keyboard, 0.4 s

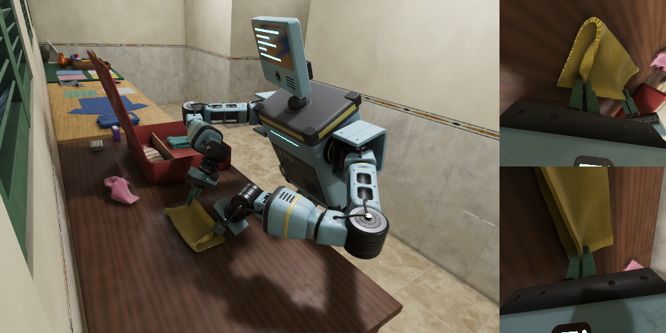R -182 623 919, -42 83 -37, -68 -56 -47, 3. L -69 622 762, -44 83 36, -65 -56 50, 4. Base. Camera 654, 3 45 89, 100 -6 0

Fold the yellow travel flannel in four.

R> z19 L> z28
